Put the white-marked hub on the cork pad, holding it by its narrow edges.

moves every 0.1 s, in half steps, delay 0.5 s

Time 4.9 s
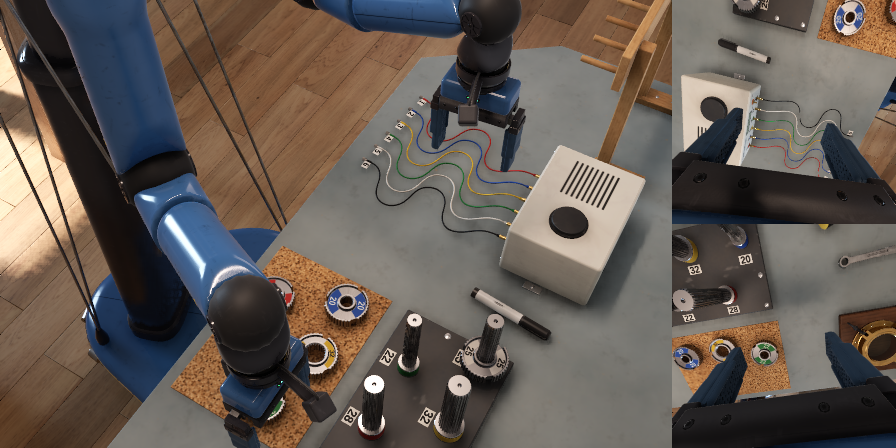C553 R478727351506600496448500415094e440694420 L546713444502600491413506549094e492679503

hold
B500496496
B500487486
B499475474
B499465464
B499459458
R495506489 B498458457
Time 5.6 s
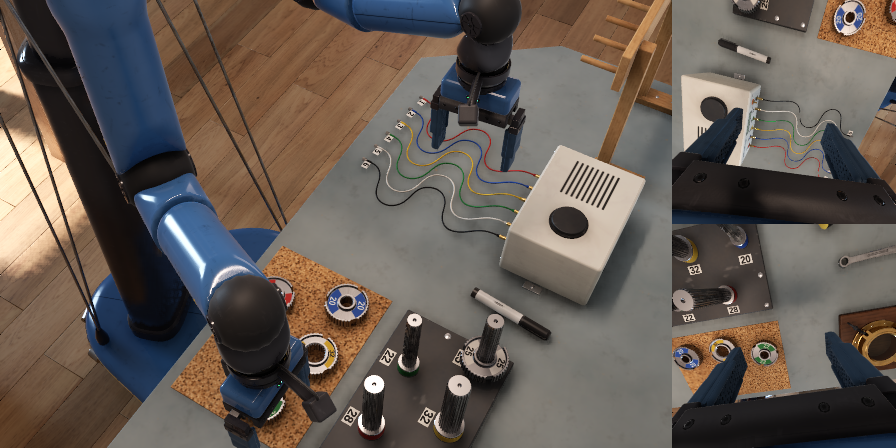C553 R478727351506600496448500415094e440694420 L546713444502600491413506549094e492679503

B498462462
B499471471
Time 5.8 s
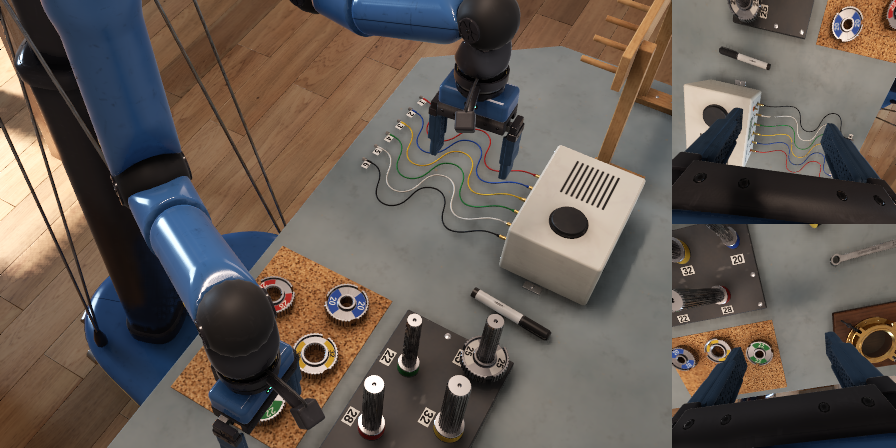C553 R474726347505600495446499416094e438694418 L544713438502600491414506551094e491679500

B500484482
hold
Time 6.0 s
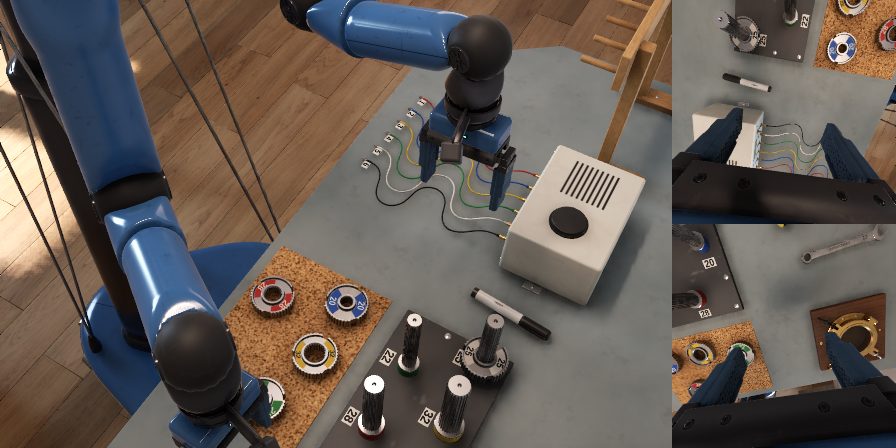C553 R466726339505600495442499418094e432694410 L541713427501600491417506555094e490679489

hold
hold
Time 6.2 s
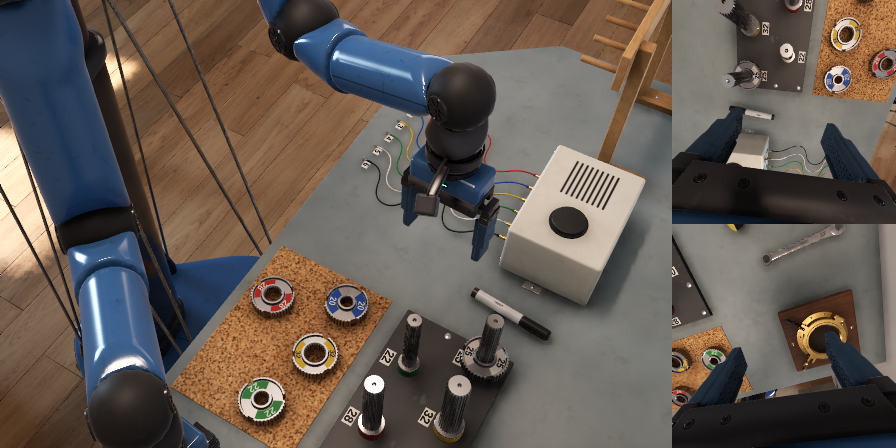C553 R450728323505600496436500424094e424694400 L531713404501600492422506562094e487679475

hold
hold
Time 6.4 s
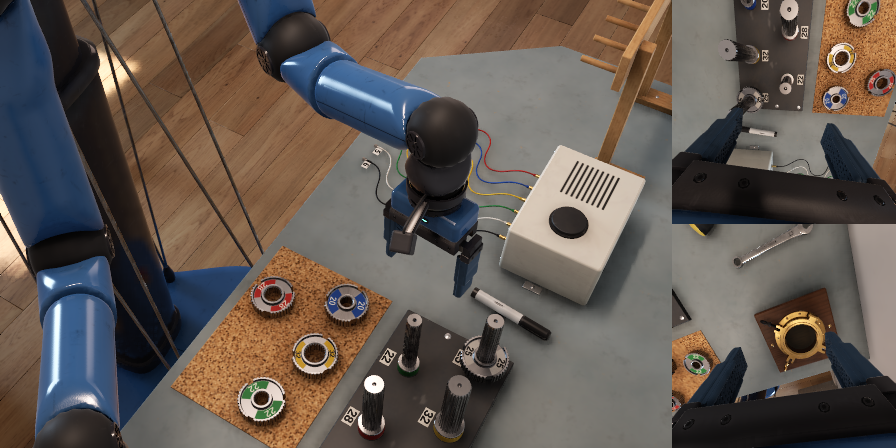C553 R442728317505600496433501426094e418694393 L526713395501600492424506564094e484679465

hold
hold
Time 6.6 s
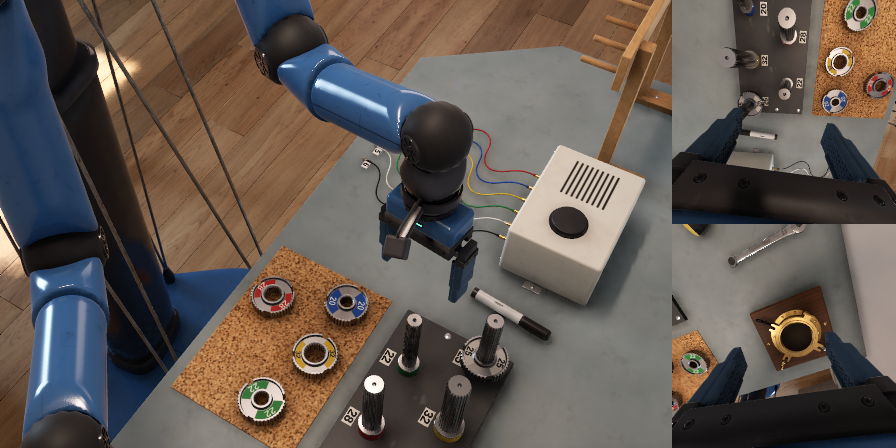C553 R440728316505600496432500426094e417694392 L525713394501600492424506565094e484679463

hold
hold
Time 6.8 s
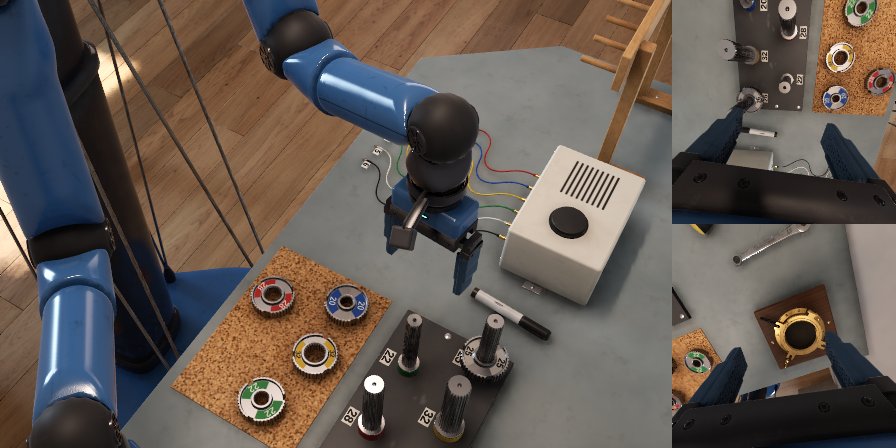C553 R442727318505600495432500426094e417694393 L526713396500600491424506565094e484679464

hold
L505506503489490499500
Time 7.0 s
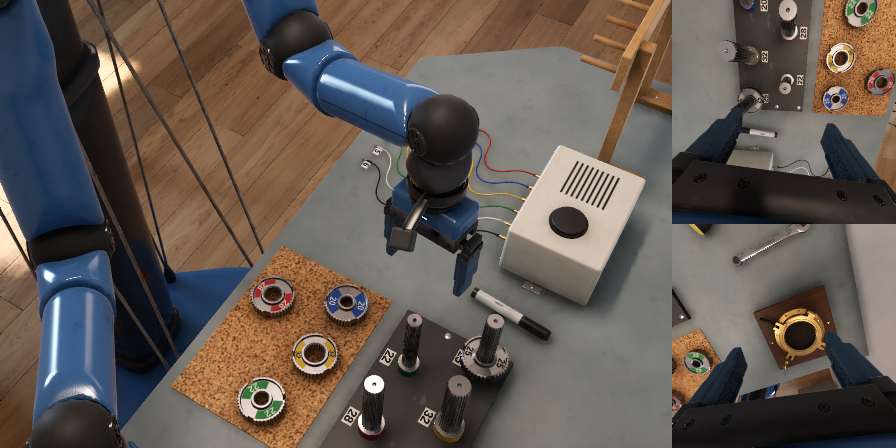C553 R441727317505600495432500426094e417694393 L526713395500600491424506565094e484679464

L511512504480480496500
L518518508470468497500
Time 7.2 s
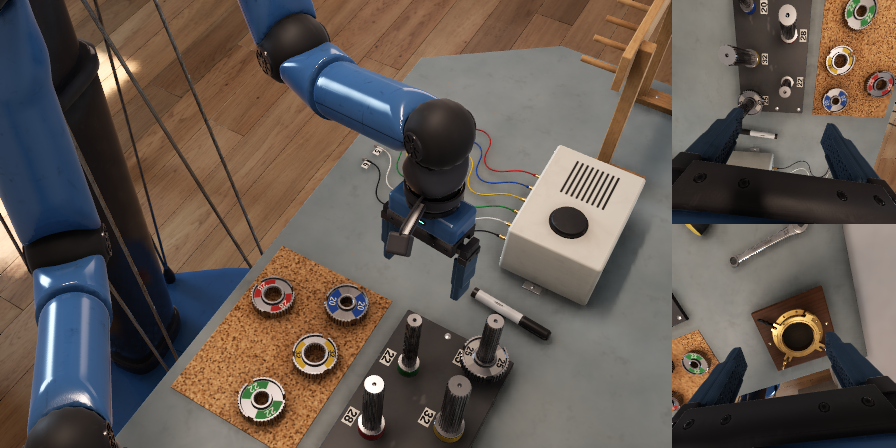C553 R441728316505600496432500426094e417694392 L525713394501600491424506565094e484679463

L523522513463460498500
L527524517463458500500
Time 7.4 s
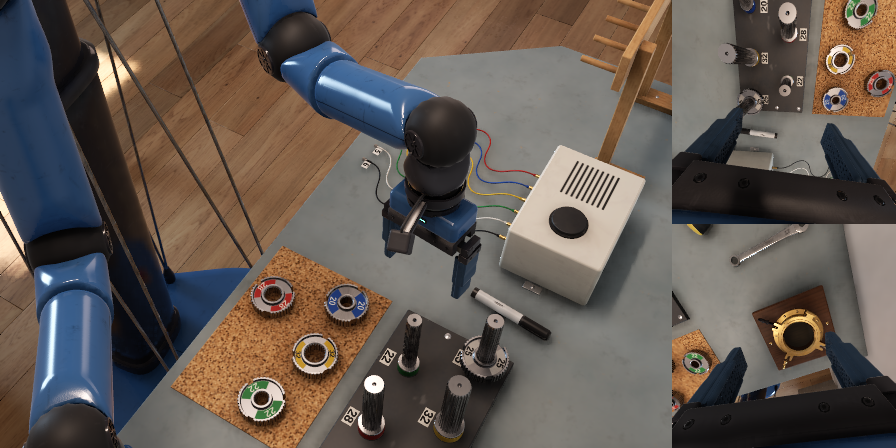C553 R441727317505600495432500426094e417694392 L526713395501600491424506565094e484679463

L527524517463458505500
L528524515464456507500
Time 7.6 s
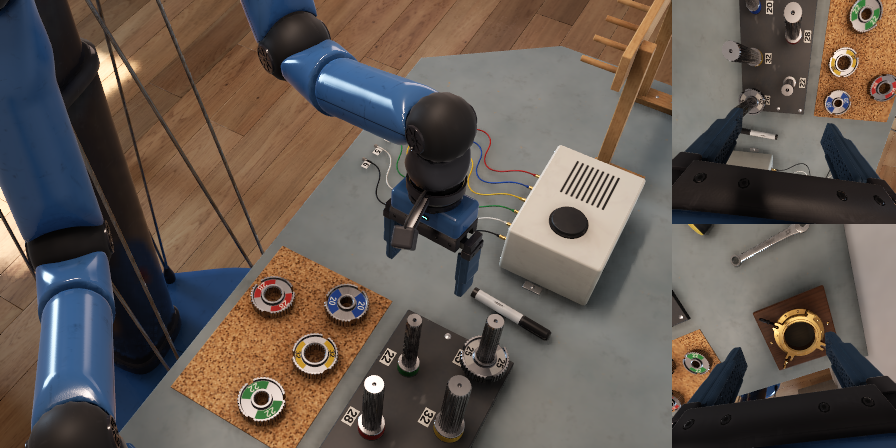C553 R441727317505600495432500426094e417694392 L527714395501599488422509563094e484680465

L526524514466456508500
L525522516466458511500
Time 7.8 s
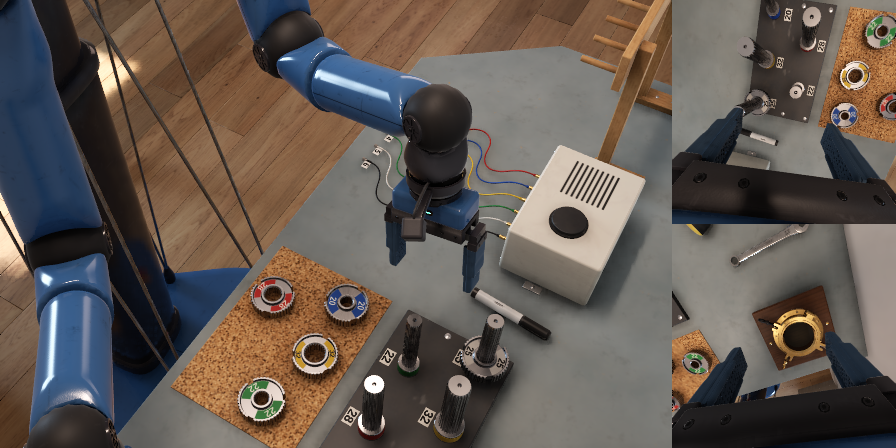C553 R441727317505600495432500426094e417694392 L529716396506596474414518548094e482684470

L524522518467458514500
L526522519466456516500
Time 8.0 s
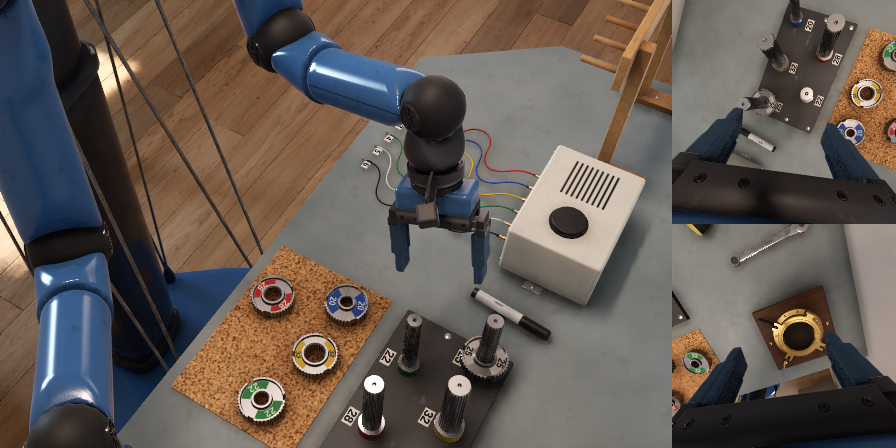C553 R441727317505600495432500426094e417694392 L532719398510592462407523530094e479688478

L526522519468458517500
L521518516474466513500
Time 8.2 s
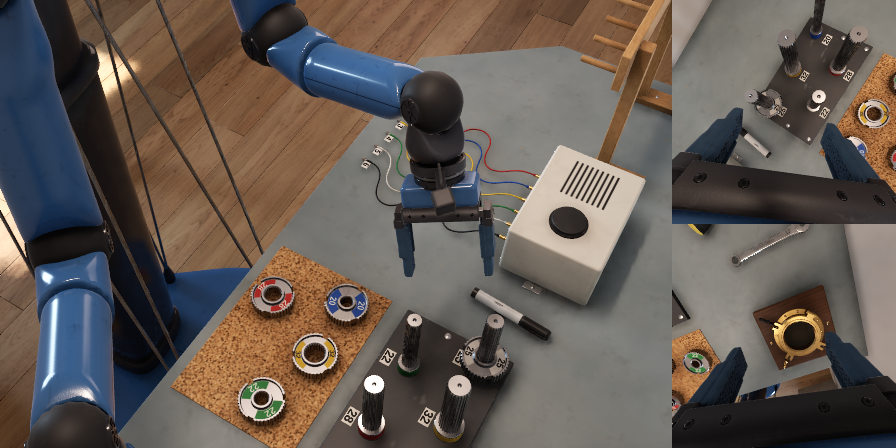C553 R441727317505600495432500426094e417694392 L535722399515587452403522511094e476690484

L515514510482476508500
L509506505491488504500
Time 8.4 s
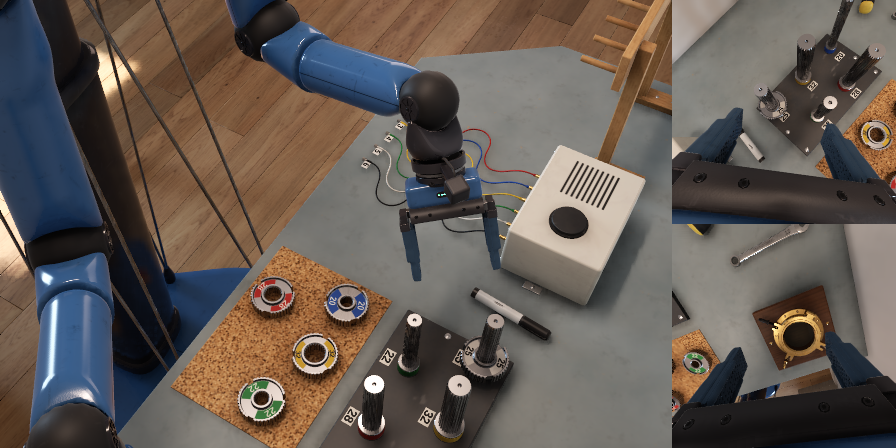C553 R441727317505600495432500426094e417694392 L538724401519581444402518492094e473692489

hold
L500500500
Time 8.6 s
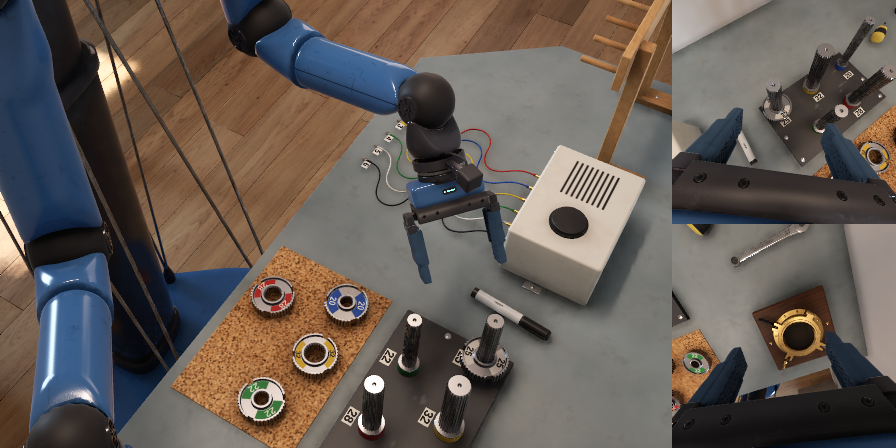C553 R441727317505600495432500426094e417694392 L541727403524575438404509474094e470694493

hold
hold
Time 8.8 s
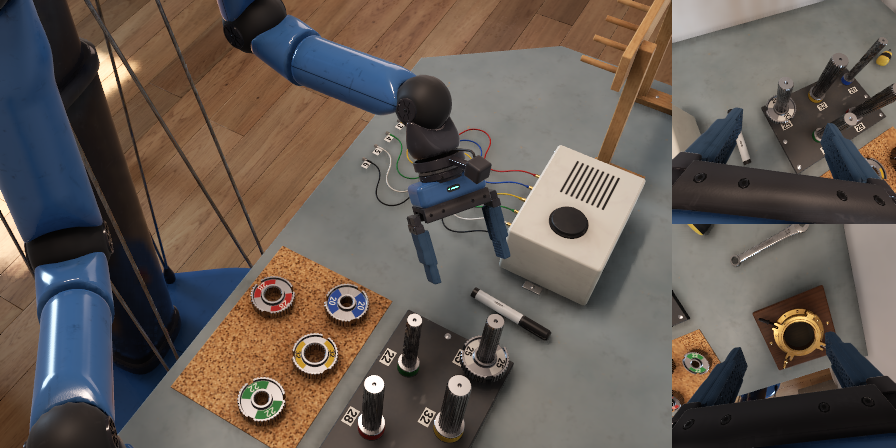C553 R441727317505600495432500426094e417694392 L543729405528570435408502462094e468694496

hold
L503522486
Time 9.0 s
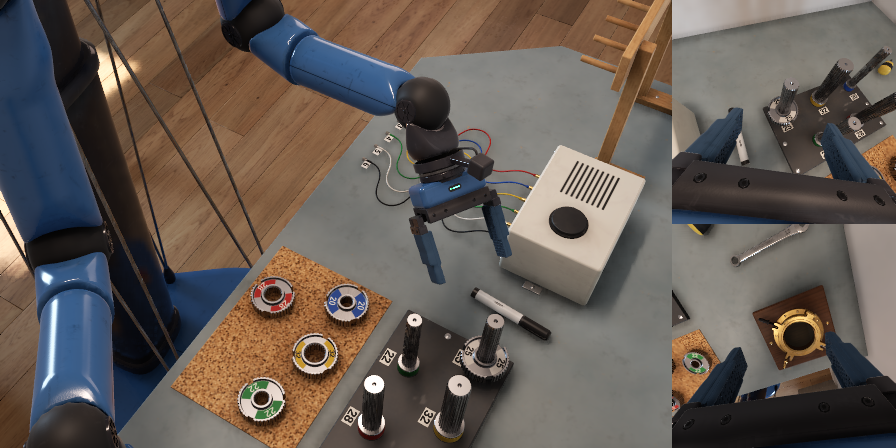C553 R441727317505600495432500426094e417694392 L544729405530569434409500459094e467695497

L509546471
L514562458
L518574451
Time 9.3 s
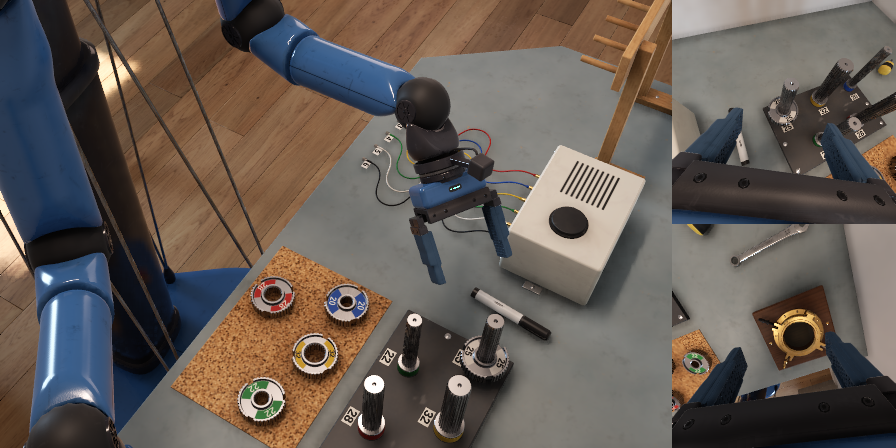C553 R441727317505600495432500426094e417694392 L544729405530569434409500459094e467695497

L521584445
L523584446
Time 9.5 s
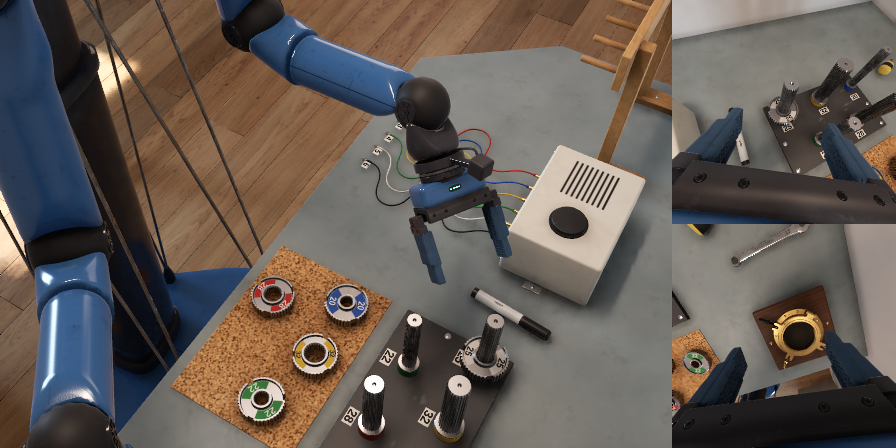C553 R441727317505600495432500426094e417694392 L544730405530569434409500459094e467695497

L517568457
L513550468
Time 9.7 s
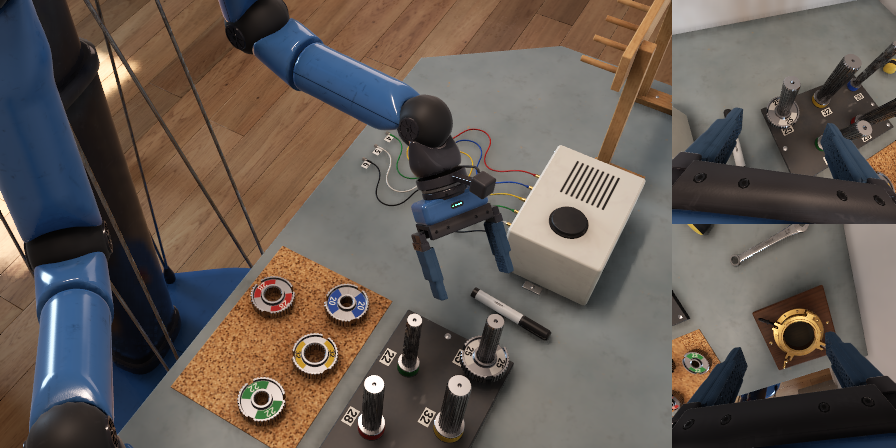C553 R441727317505600495432500426094e417694392 L545736401530569434409500459094e469694495

L509534480
L505522487
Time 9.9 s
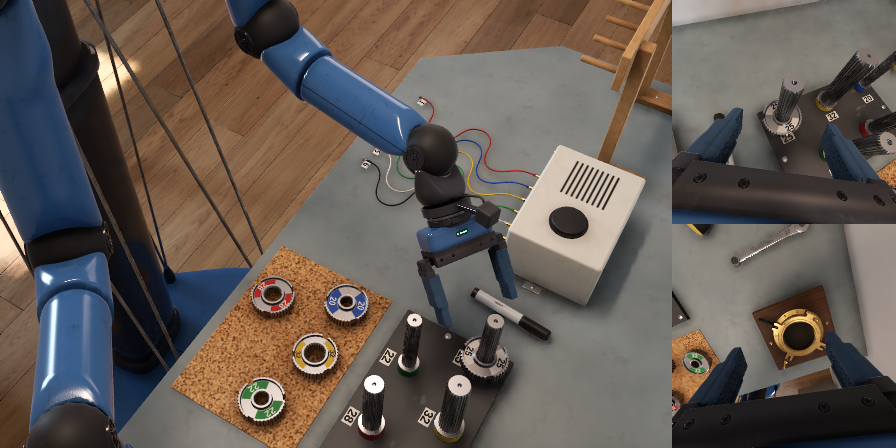C553 R441727317505600495432500426094e417694392 L548745395530569434409500459094e473693491

L501510494
L501502498
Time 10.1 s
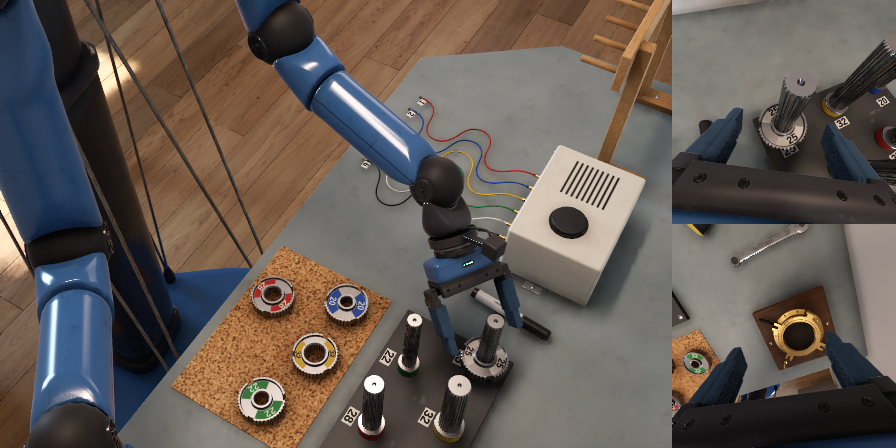C553 R441727317505600495432500426094e417694392 L550754389529569434409500459094e478690484

hold
hold
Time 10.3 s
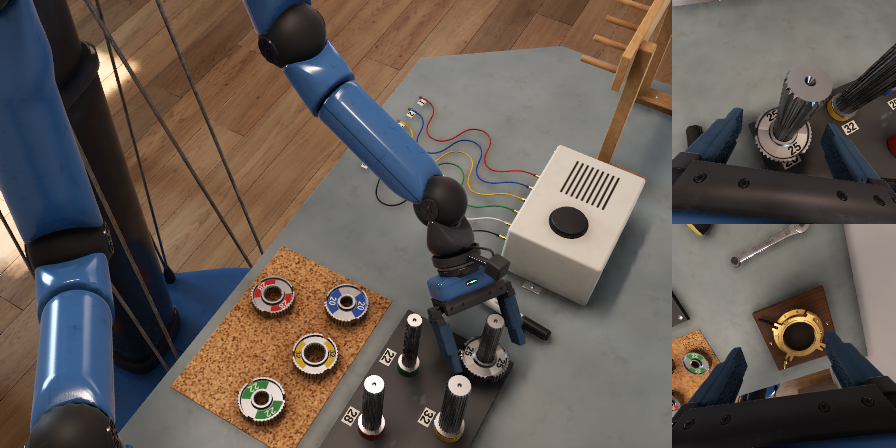C553 R441727317505600495432500426094e417694392 L551759386530569434409500459094e482687479

L500498500500500500460
L500498500500500500460
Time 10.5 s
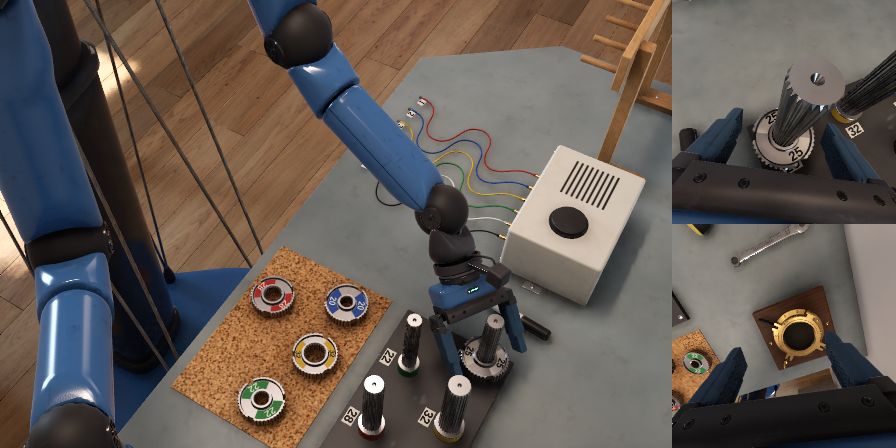C553 R441727317505600495432500426094e417694392 L552761385530569434409500459094e485685476

L500500500500500500460
hold
L500498500500500500460
L500498500500500500460
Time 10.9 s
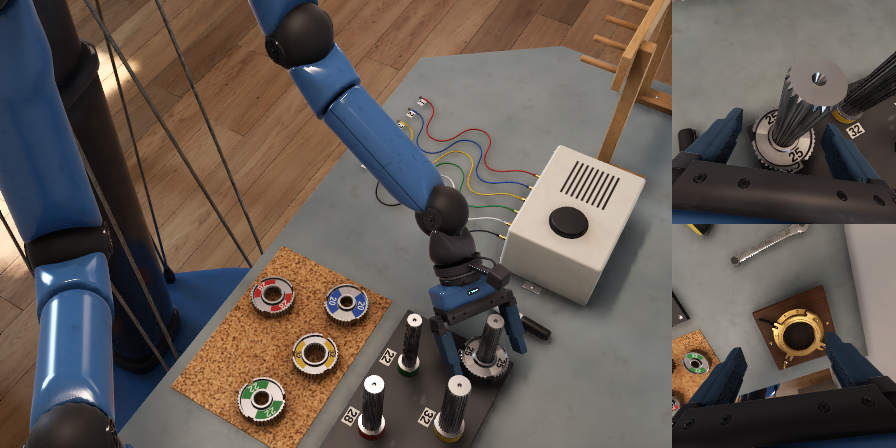C553 R441727317505600495432500426094e417694392 L552761385530569434409500459094e485685476

L502498501498500499490
L500498500498500499490
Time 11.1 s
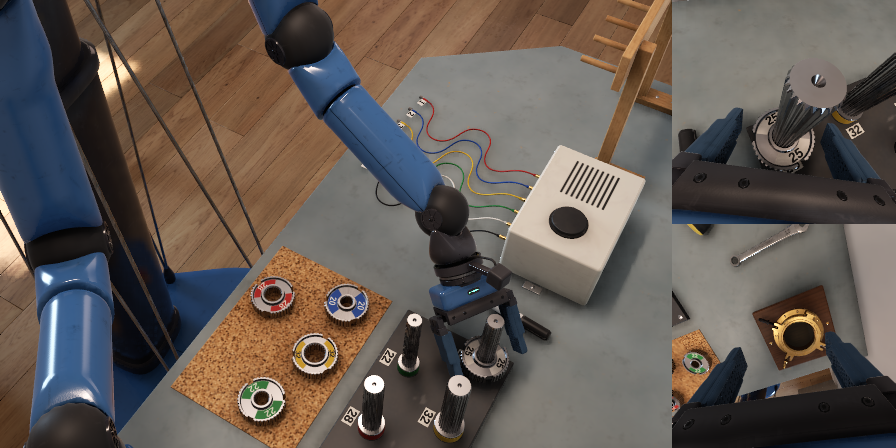C553 R441727317505600495432500426094e417694392 L552761385530569434409500459094e485685476

L500496500500500500490
L500488500
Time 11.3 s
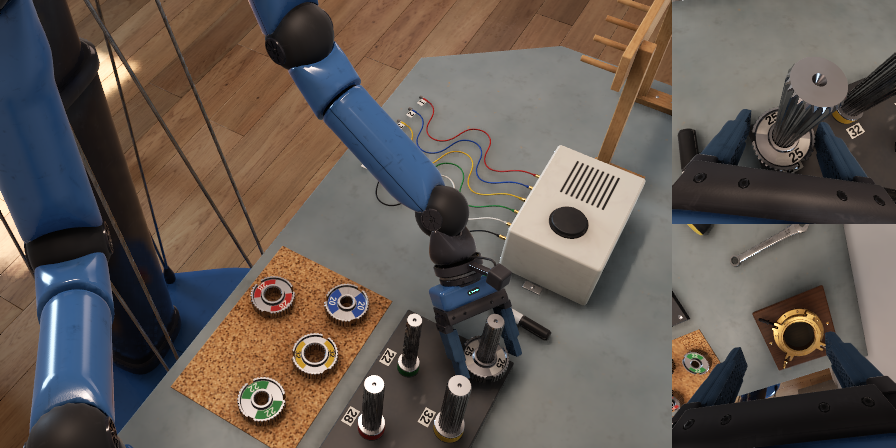C553 R441727317505600495432500426094e417694392 L552761385530569434409500459070e485685476

L502476501
L502462501
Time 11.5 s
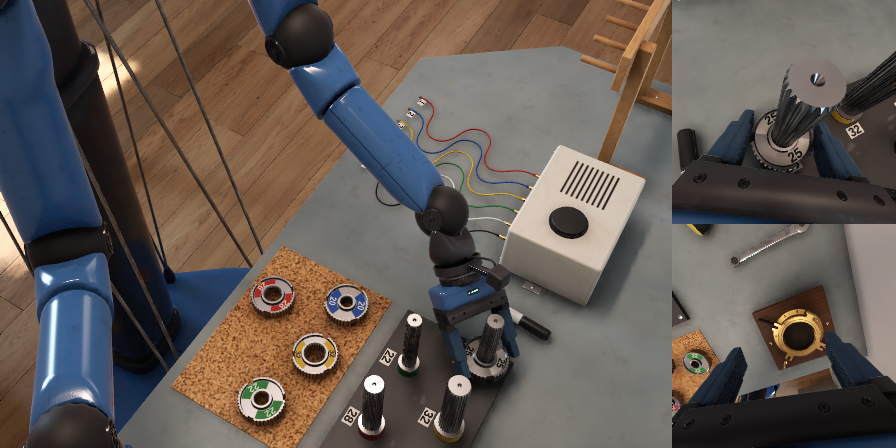C553 R441727317505600495432500426094e417694392 L552761385529569434409500459070e485685476

L501450503
L501442503
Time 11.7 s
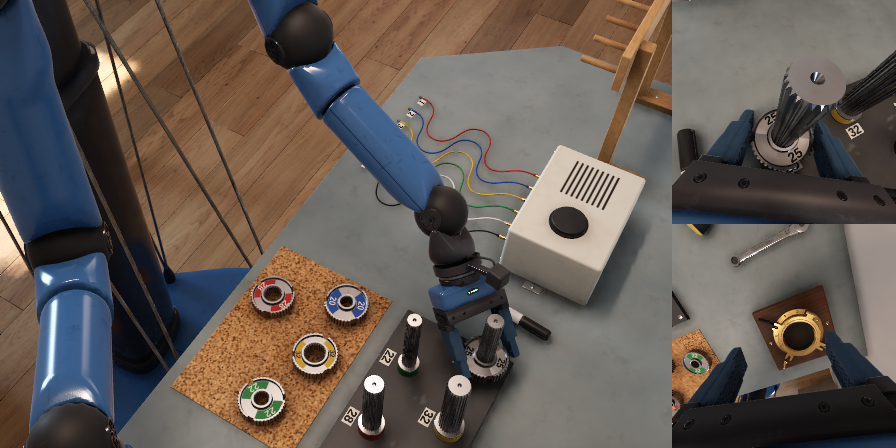C553 R441727317505600495432500426094e417694392 L552761385530569434409500459070e485685476

L501436503
L499434502
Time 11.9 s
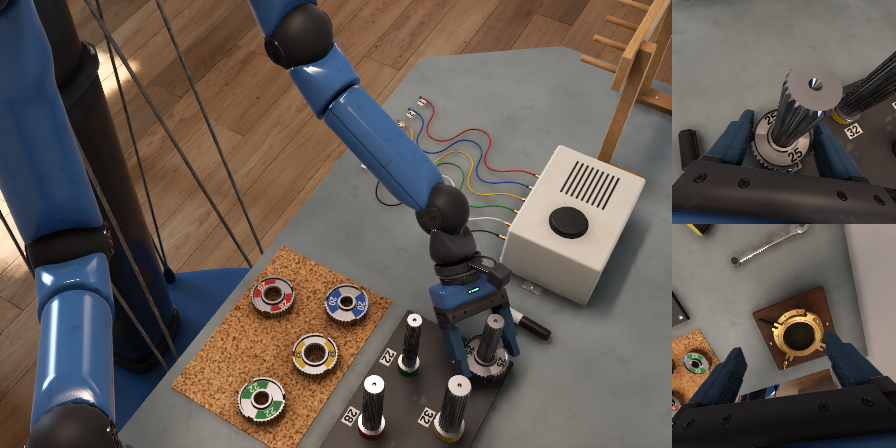C553 R441727317505600495432500426094e417694392 L552760385529569434409500459070e485685476

L499434502
L501436503
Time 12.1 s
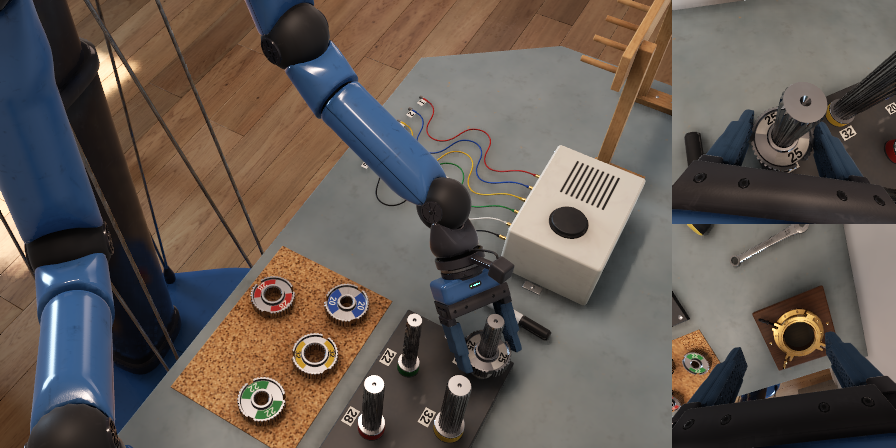C553 R441727317505600495432500426094e417694392 L552756385529569434409500459070e483686478

L501438503
L501444503
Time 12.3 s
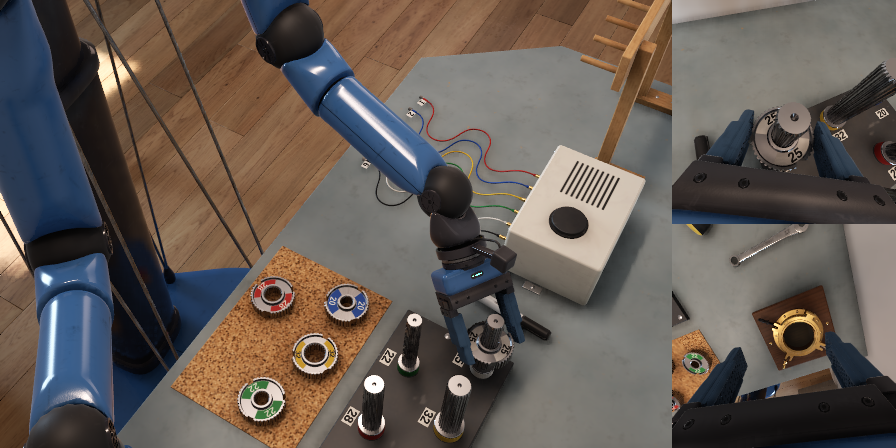C553 R441727317505600495432500426094e417694392 L552749385530569434409500459070e482688480

L501454503
L500474500
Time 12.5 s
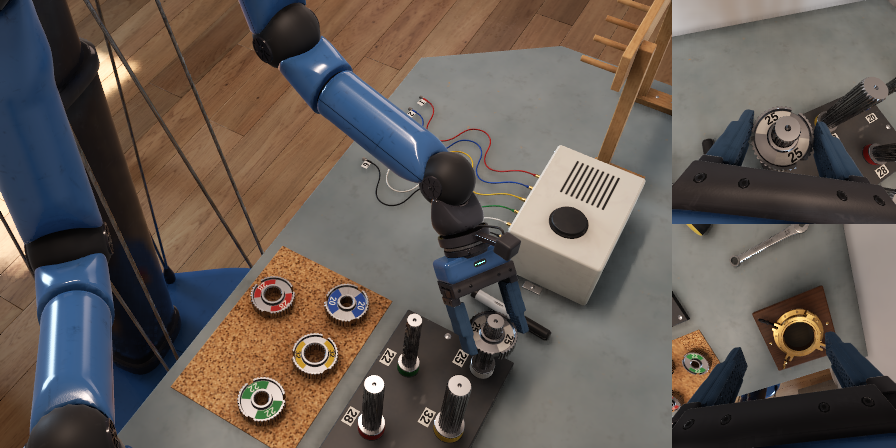C553 R441727317505600495432500426094e417694392 L552742385530569434409500459070e480689481

L500490500
hold
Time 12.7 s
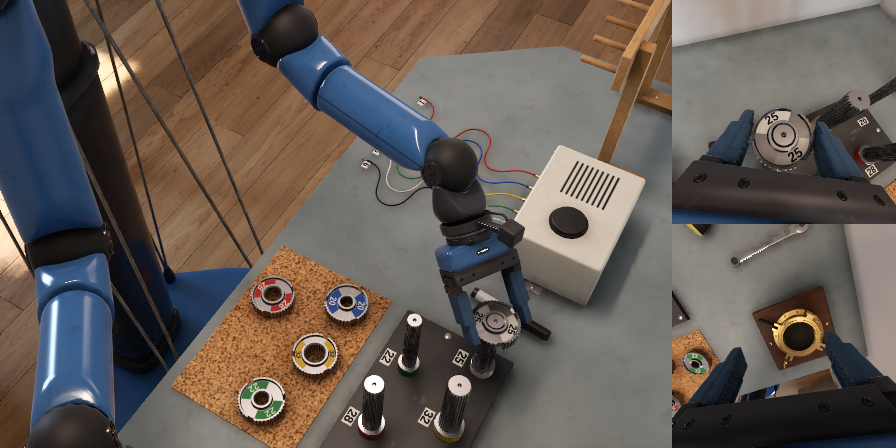C553 R441727317505600495432500426094e417694392 L552735385530569434409500459070e480689482

L498498499
hold
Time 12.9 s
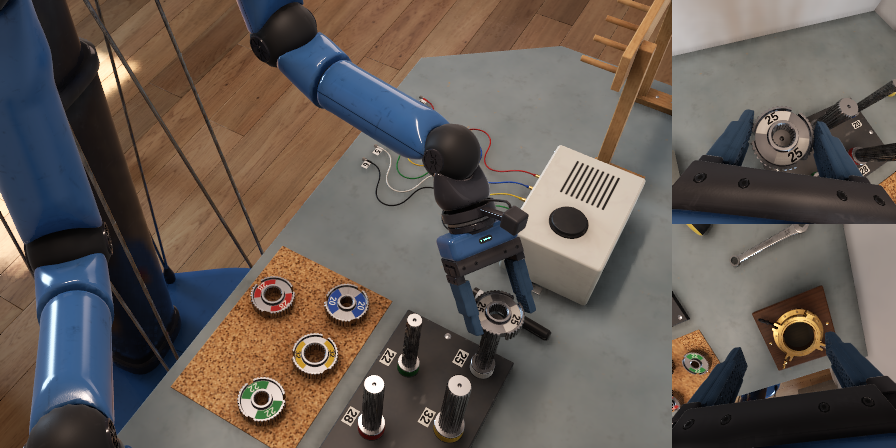C553 R441727317505600495432500426094e417694392 L552729385530569434409500459070e479689482

hold
L497496501
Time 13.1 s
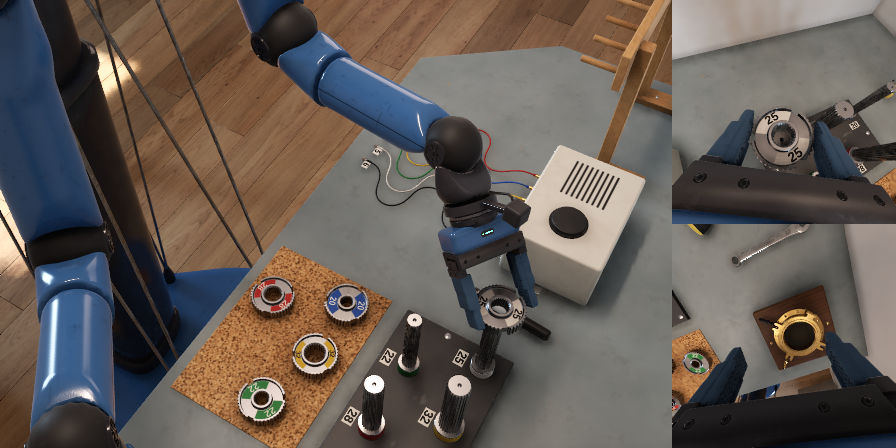C553 R441727317505600495432500426094e417694392 L552728385530569434409500459070e479689482

L498496499
hold
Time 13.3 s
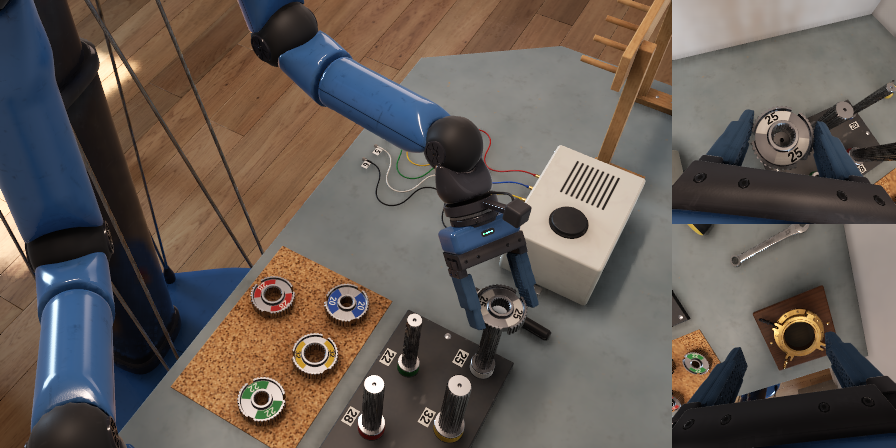C553 R441727317505600495432500426094e417694392 L552727385529569434409500459070e479689482

hold
hold
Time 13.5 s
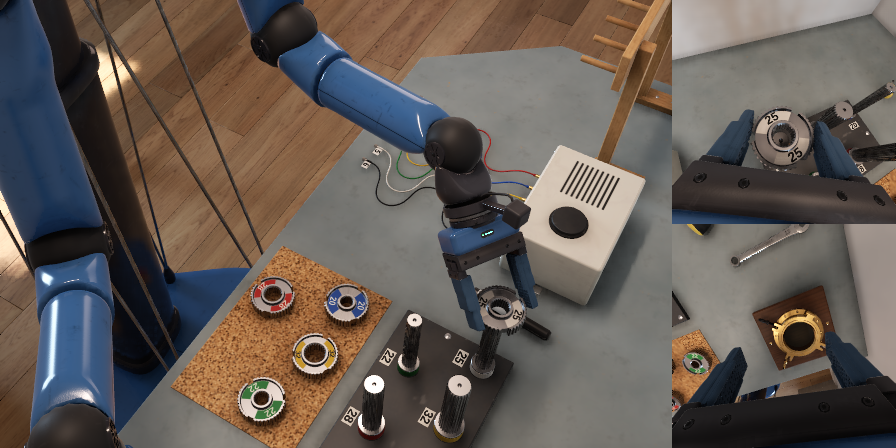C553 R441727317505600495432500426094e417694392 L552728385529569434409500459070e479689482

L484500516
L466502532500504500500
L448506544500510500500
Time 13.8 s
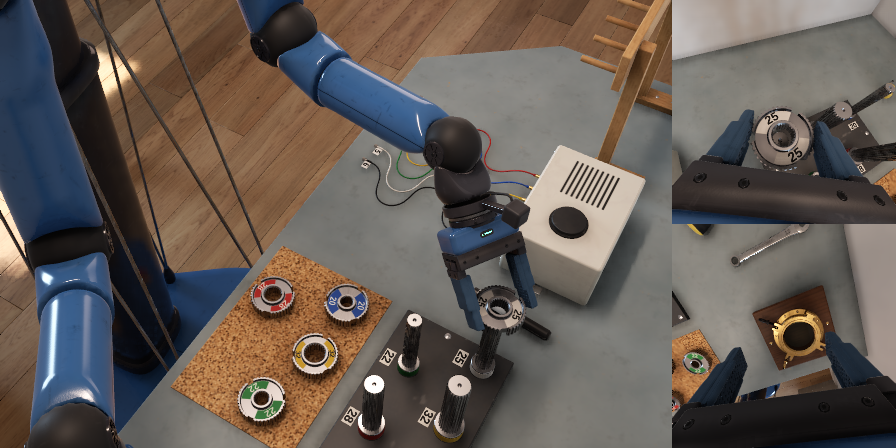C553 R441727317505600495432500426094e417694392 L552727385529569434409500459070e479689482

L434508553498516499500
L421514557500520500500
L411518554500522500500
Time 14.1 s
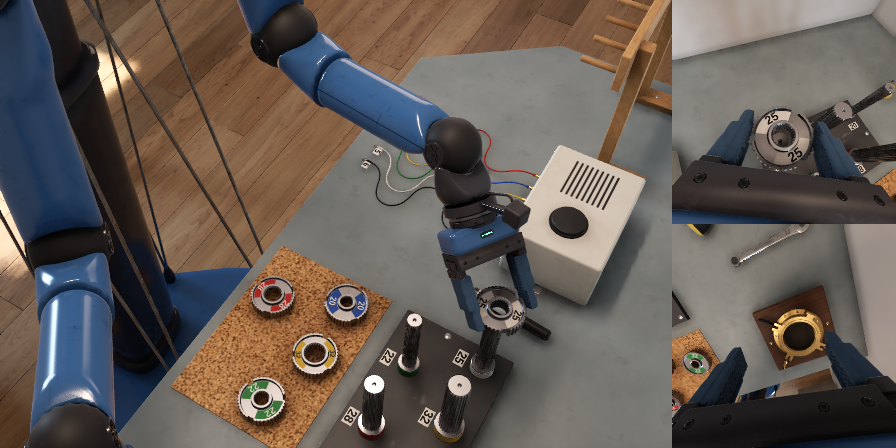C553 R441727317505600495432500426094e417694392 L552727385529569434409500459070e479689482

L404522545500524500500
L402526537500524500500
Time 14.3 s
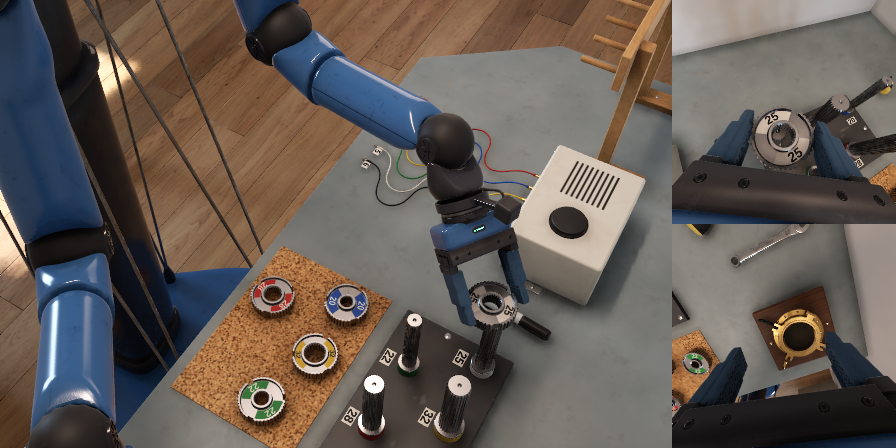C553 R441727317505600495432500426094e417694392 L548728388529569434408500460070e476691485

L400528525499522502500
L397530514499522502500
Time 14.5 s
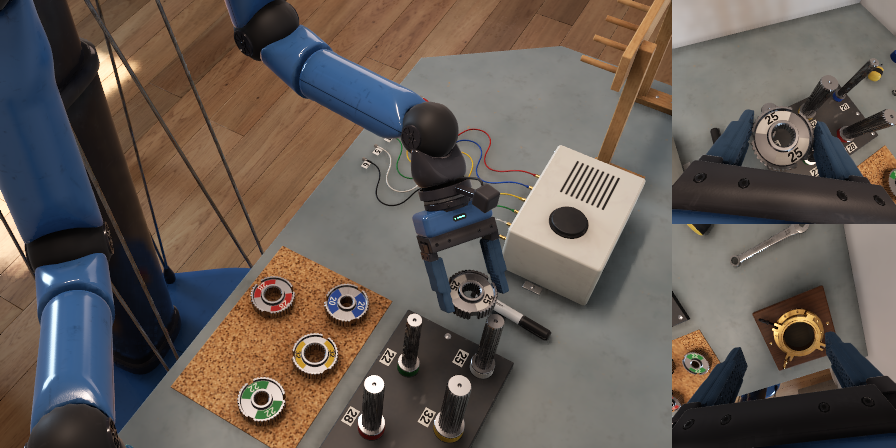C553 R441727317505600495432500426094e417694392 L543729392526569432407500464070e471693491

L395532504500522500500
L397534496500522500500
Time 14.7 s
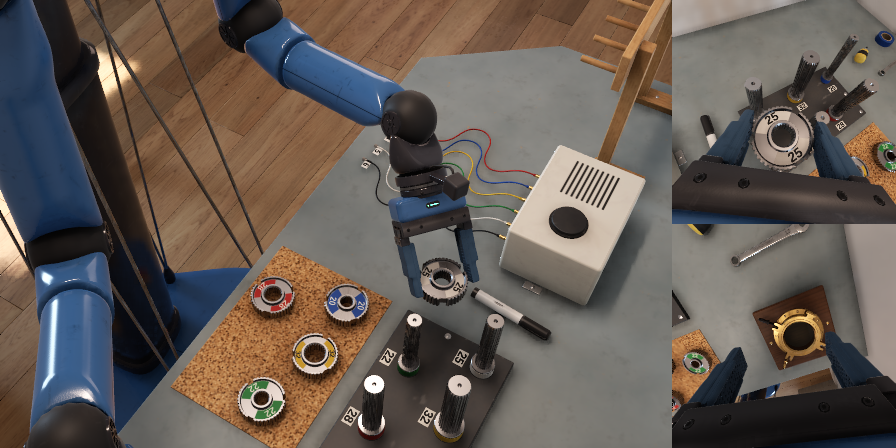C553 R441727317505600495432500426094e417694392 L531731400519569430404500473070e464695498

L399536485499524502500
L400536479499524502500
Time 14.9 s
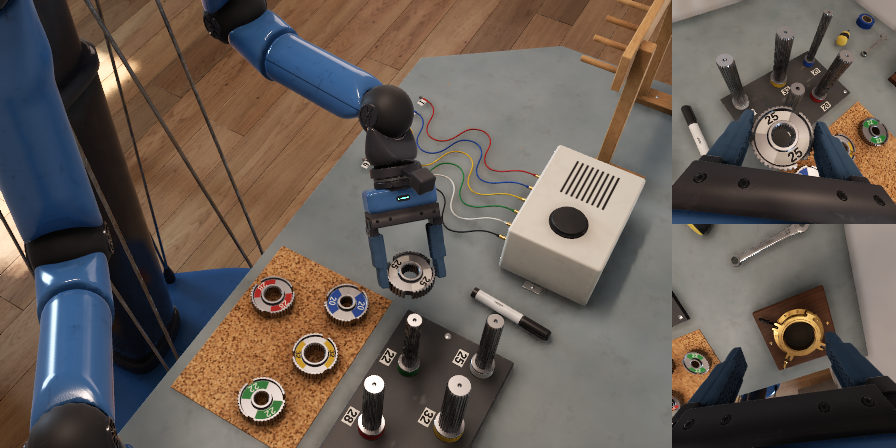C553 R441727317505600495432500426094e417694392 L521734404513569429402500482070e458696504

L401536477500522500500
L401538477500522500500
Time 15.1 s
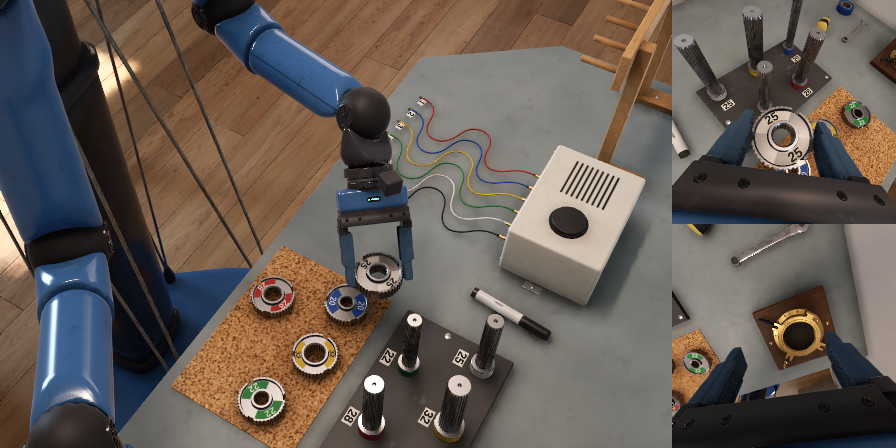C553 R441727317505600495432500426094e417694392 L512737405509569428401500488070e454696509

L402542478500520500500
L409546479499518502500
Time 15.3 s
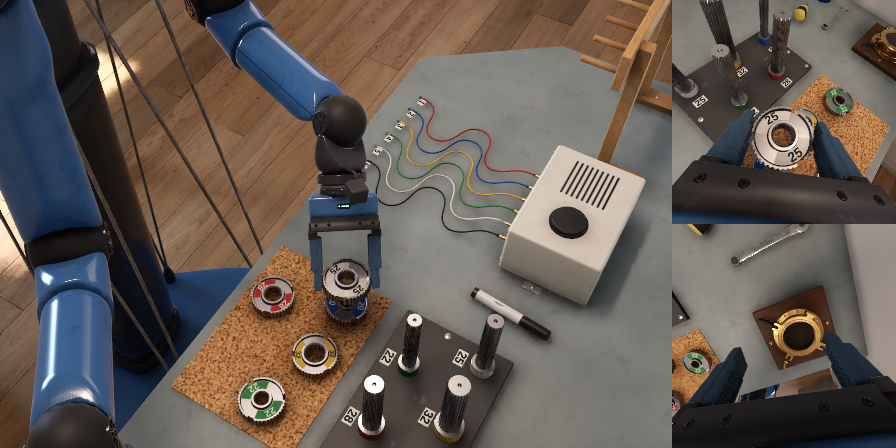C553 R441727317505600495432500426094e417694392 L498741405501569428400500498070e451696513

L427552483499512502500
L449556488
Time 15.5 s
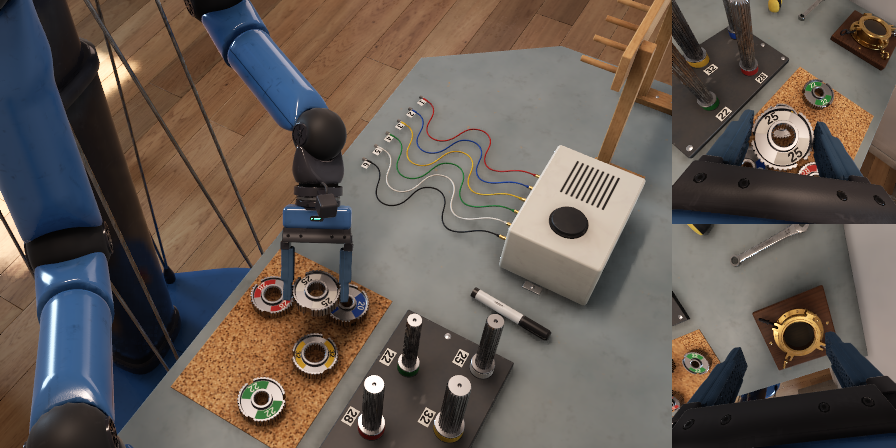C553 R441727317505600495432500426094e417694392 L487746403495569428400500507070e451696515

L470550493
L485540498
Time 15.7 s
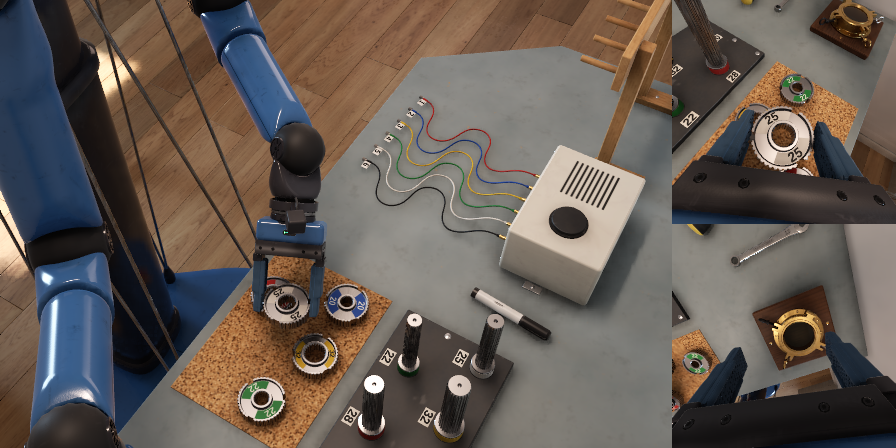C553 R441727317505600495432500426094e417694392 L476750400489569428401500515070e452696515

L495526502
L499514502
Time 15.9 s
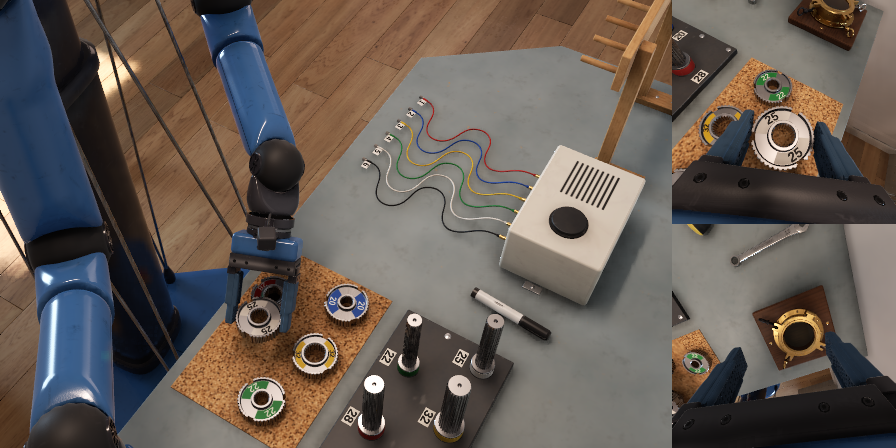C553 R441727317505600495432500426094e417694392 L466755398484569429402500522070e454696514

L500504500
hold
